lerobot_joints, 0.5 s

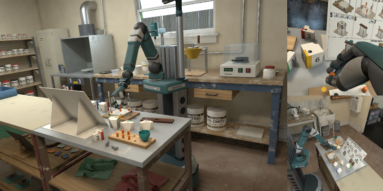R joints -19 22 131 -16 40, 526 195 917, 7 44 -90, 98 -21 -2, 4, tips 15 37 124, 24 55 125, 6 56 125. Torso joints 612. Base. Camera 1182 1421 1346, -55 -79 -26, -81 59 -8
{"j1.pos": -19.0, "j2.pos": 21.7, "j3.pos": 130.9, "j4.pos": -15.8, "j5.pos": 40.4, "grip.pos": 4, "thumb_x.pos": 15.0, "thumb_y.pos": 36.5, "thumb_z.pos": 123.9, "index_x.pos": 23.6, "index_y.pos": 55.0, "index_z.pos": 125.3, "middle_x.pos": 6.0, "middle_y.pos": 56.5, "middle_z.pos": 125.1, "t1.pos": 612.1, "forward.pos": 0.0, "left.pos": 0.0, "turn_left.pos": 0.0}

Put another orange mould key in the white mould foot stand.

{"j1.pos": -16.7, "j2.pos": 22.9, "j3.pos": 137.0, "j4.pos": -24.6, "j5.pos": 39.8, "grip.pos": 0, "thumb_x.pos": 15.9, "thumb_y.pos": 43.7, "thumb_z.pos": 121.7, "index_x.pos": 22.9, "index_y.pos": 52.4, "index_z.pos": 124.1, "middle_x.pos": 5.8, "middle_y.pos": 52.3, "middle_z.pos": 123.4, "t1.pos": 612.1, "forward.pos": 0.0, "left.pos": 0.0, "turn_left.pos": 0.0}
